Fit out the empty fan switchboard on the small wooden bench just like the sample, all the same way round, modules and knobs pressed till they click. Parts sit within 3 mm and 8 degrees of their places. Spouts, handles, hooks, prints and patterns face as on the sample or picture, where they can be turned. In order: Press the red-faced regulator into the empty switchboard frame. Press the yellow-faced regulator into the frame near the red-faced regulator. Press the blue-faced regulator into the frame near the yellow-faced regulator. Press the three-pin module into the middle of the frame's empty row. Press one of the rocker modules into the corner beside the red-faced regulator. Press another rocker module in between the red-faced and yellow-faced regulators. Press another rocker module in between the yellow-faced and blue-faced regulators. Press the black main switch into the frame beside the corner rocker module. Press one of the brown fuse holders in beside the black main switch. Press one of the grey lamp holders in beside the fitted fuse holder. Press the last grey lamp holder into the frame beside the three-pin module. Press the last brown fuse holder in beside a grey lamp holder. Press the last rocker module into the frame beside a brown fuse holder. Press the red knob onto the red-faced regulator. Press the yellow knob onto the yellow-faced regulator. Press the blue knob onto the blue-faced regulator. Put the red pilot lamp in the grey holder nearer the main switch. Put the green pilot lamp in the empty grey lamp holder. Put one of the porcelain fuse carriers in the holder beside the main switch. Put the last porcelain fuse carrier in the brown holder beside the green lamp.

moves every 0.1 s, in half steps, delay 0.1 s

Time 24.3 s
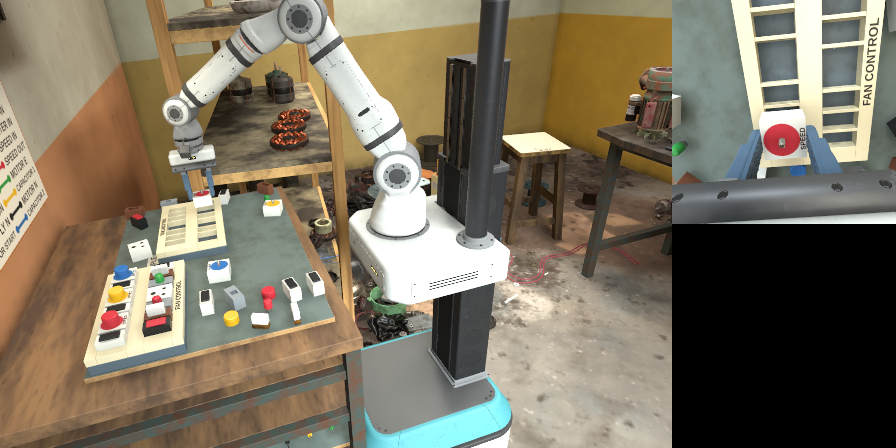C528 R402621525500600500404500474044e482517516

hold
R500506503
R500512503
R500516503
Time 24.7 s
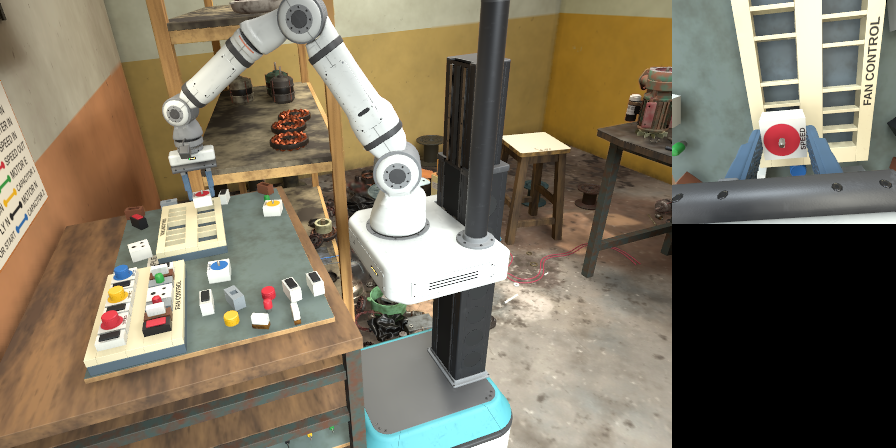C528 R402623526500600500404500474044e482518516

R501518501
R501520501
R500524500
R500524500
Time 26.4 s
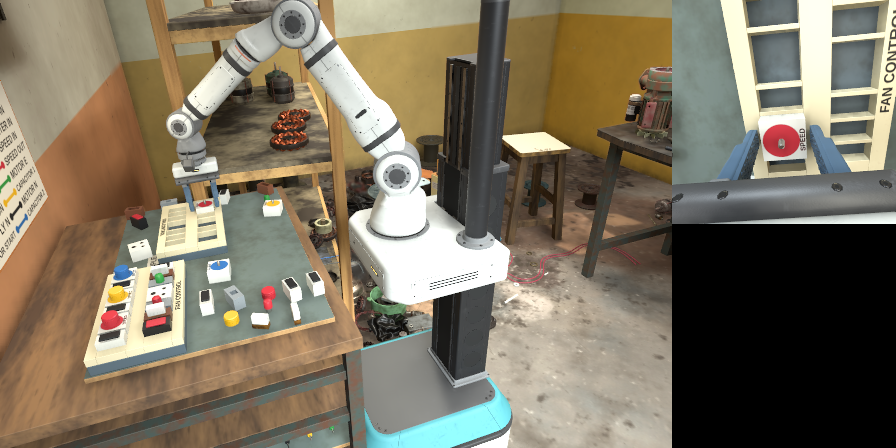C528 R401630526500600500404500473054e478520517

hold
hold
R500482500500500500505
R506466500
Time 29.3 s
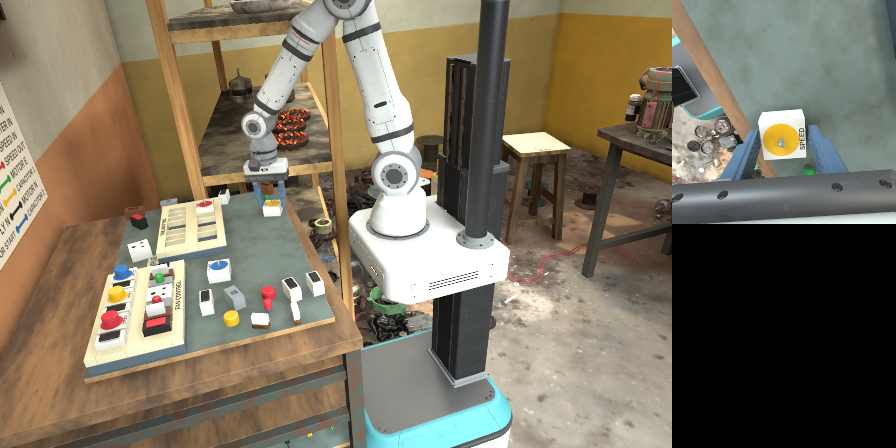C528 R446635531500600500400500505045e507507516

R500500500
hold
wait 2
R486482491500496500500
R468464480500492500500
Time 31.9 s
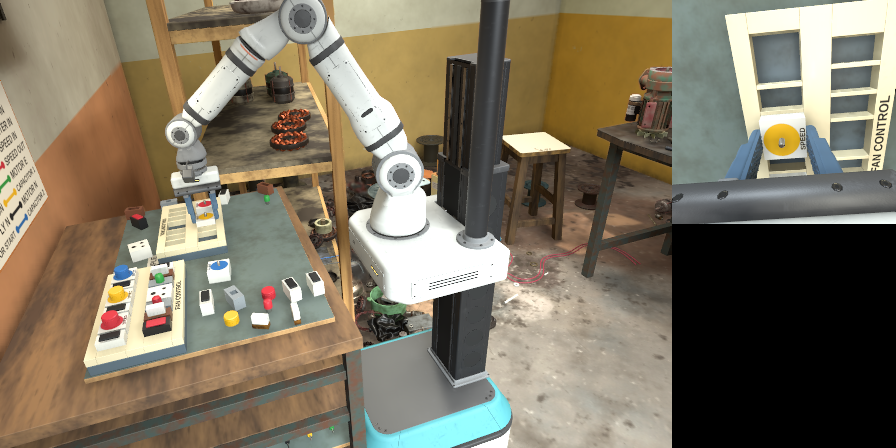C528 R407630507500600500404500473044e482517509

R500524500
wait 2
R500512500
R500504500500500500510
R500502500
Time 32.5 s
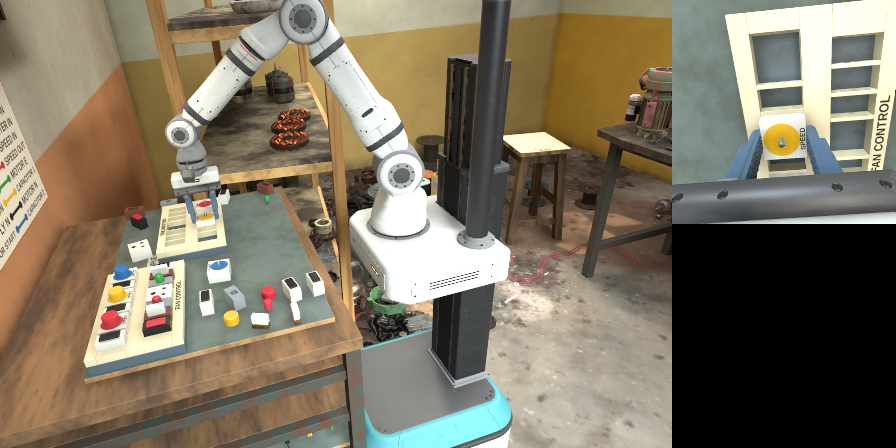C528 R407630507500600500404500473044e483517509

hold
R500500500
hold
hold
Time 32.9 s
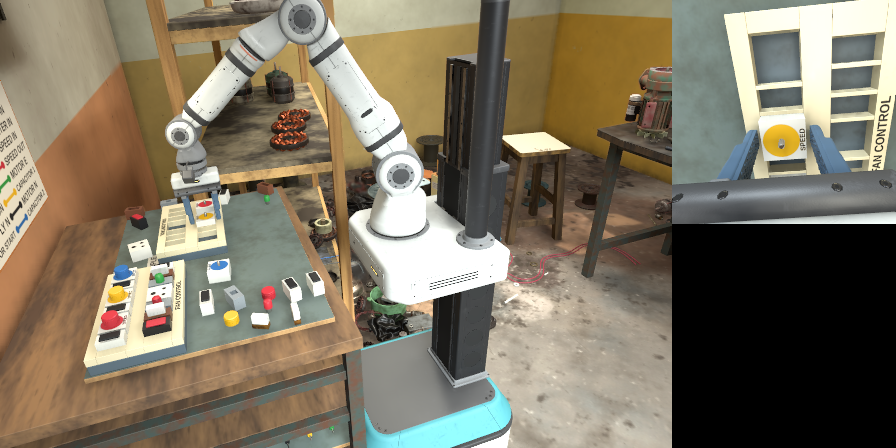C528 R407630507500600500404500473054e483517509

hold
R503484494500500500505
R506466483500502500500
R515460457
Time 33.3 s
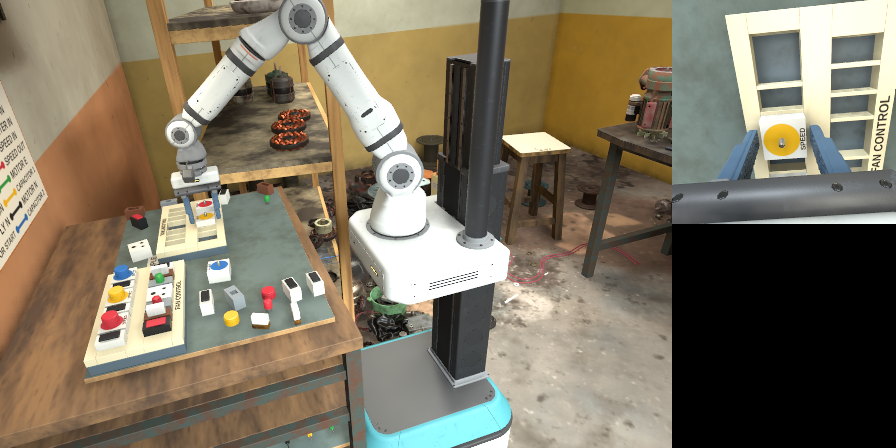C528 R407628506500600500404500473054e485516509

R526468430500504500500
R534482404500506500500
R542494386500506500500
R545500377500506500500
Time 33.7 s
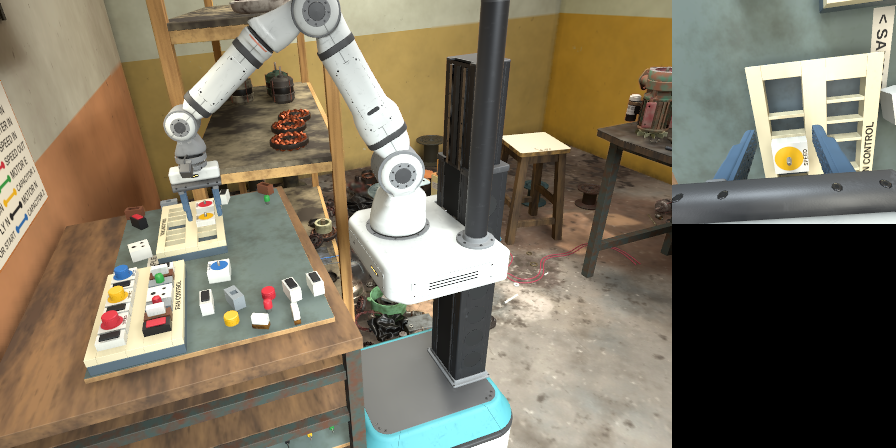C528 R413622490500600500403500477059e491513502

R545502377500506500500
R542506383500506500500
R537512393499504499500
R529516419499504499500
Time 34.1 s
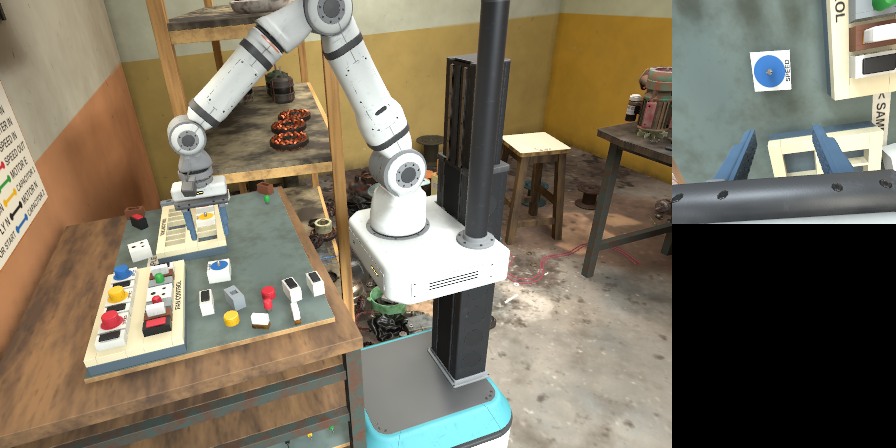C528 R423623465500600501402500481059e494513494

R518512448
R510508478
R502502493
R500500500
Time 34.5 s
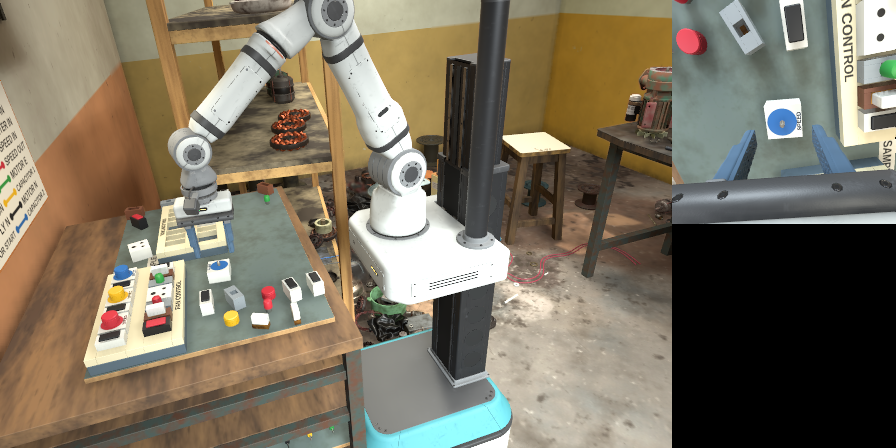C528 R426625456500600501402500482059e494514491

hold
R500502500
R500510500
R500522497
R500532497
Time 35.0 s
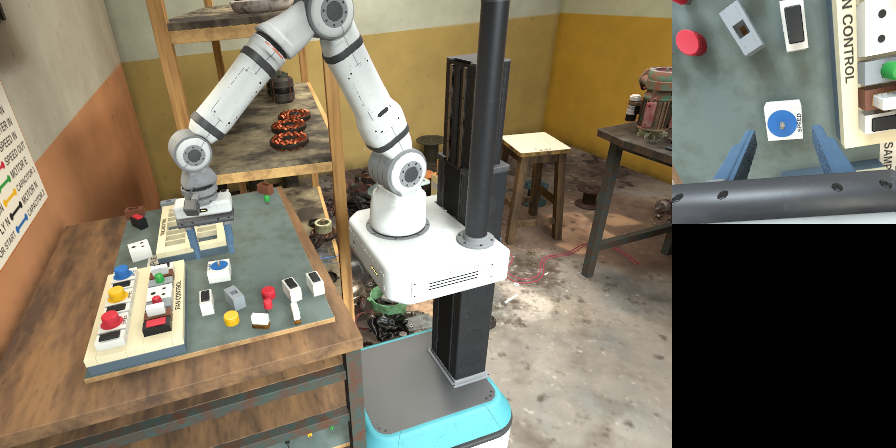C528 R426626456500600500402500482059e493514490

R500538500
R500534500
R500524500499500501476
R500512500
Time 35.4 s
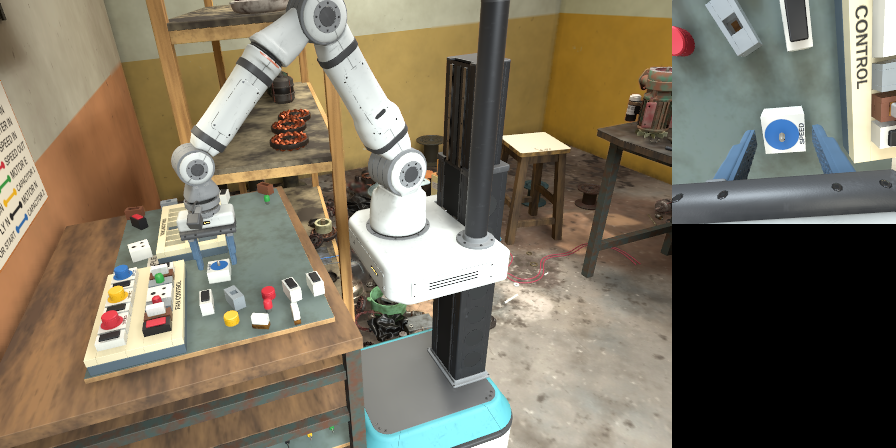C528 R426634455500600500402500482059e490516489

R501506501500500500500
hold
hold
hold
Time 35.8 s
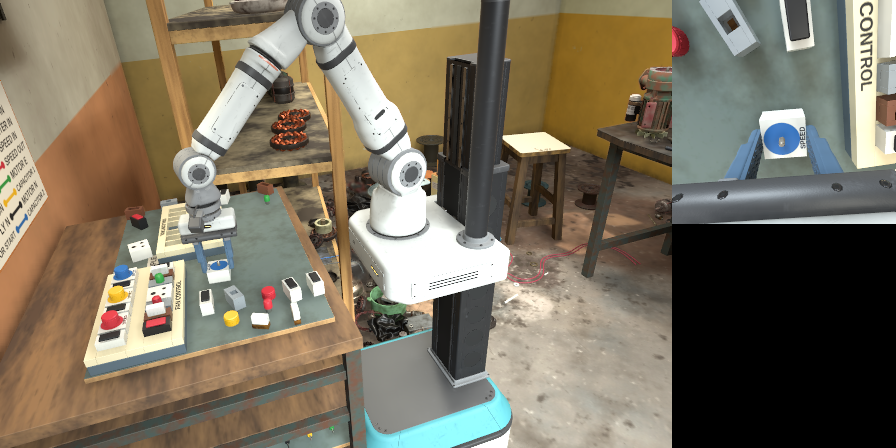C528 R426635455500600500402500482045e489516489

hold
R494484517
R484466536500498500500
R470442571500494500500
R459432597500492500500
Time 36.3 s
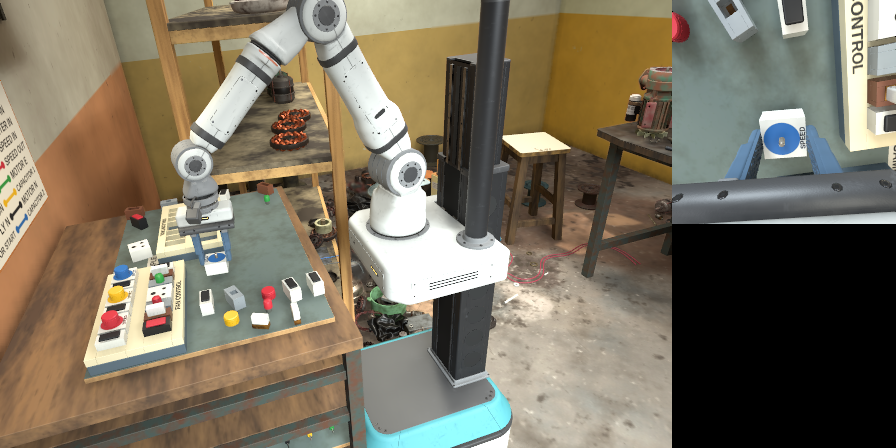C528 R423628463500600500402500480045e491514493

R452448614500490500500
R455476611500490500500
R464500585
R478510556503496500500
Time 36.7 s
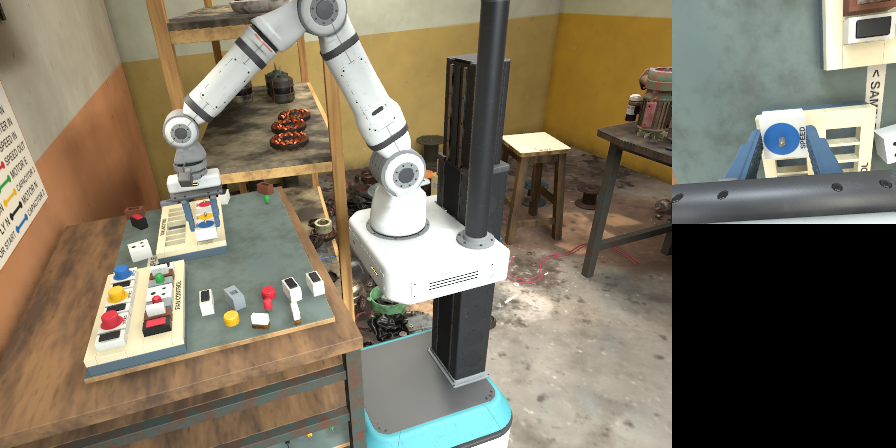C528 R414622484500600499403500474045e491513502

R490508525
R497502508
hold
R500500500
hold
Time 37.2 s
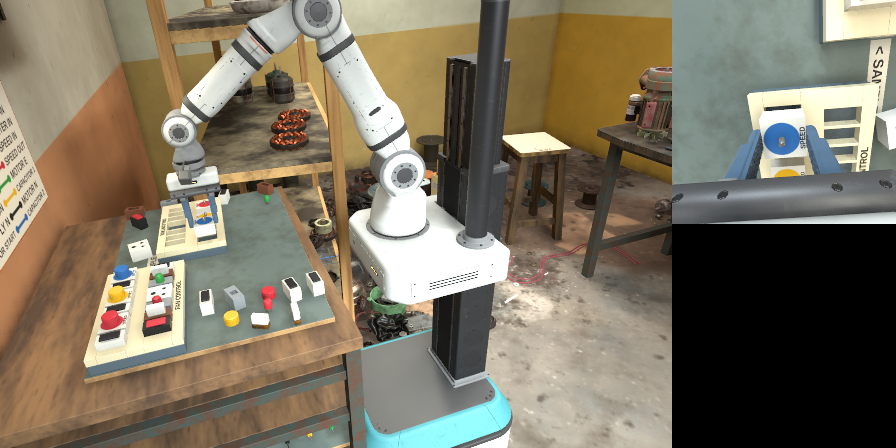C528 R412623488500600500404500473045e489514502

R501508499
R500514497
R499522499
R500524500
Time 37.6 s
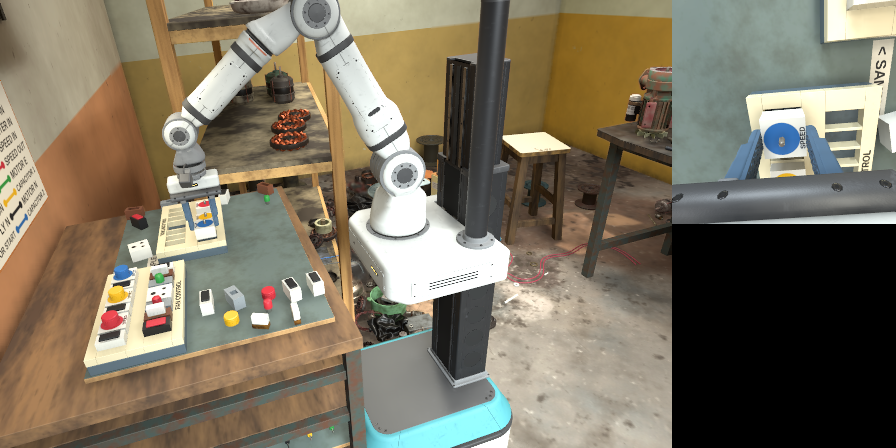C528 R412626487500600500404500473045e488515502

R501524501
R500526500
R500522500
R500522500
